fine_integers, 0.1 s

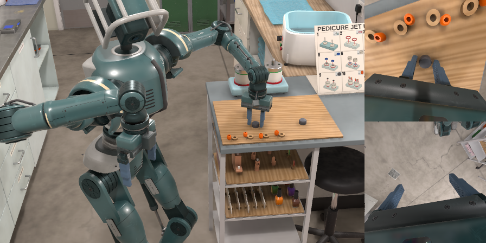R 299 -376 291, 0 0 -100, 0 100 0, 110. L 357 350 24, 0 -1 -100, -100 -6 1, 38. Base. Camera 873 -1181 1040, -41 74 -53, 89 46 -4
29940,-37593,29141,4,-31412,42,11000,35694,35007,2399,22775,-21510,24,3850,0,0,0

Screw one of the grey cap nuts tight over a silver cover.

29941,-37591,29140,5,-31411,44,11000,35683,35036,2408,22781,-21506,22,1950,-11,14,1
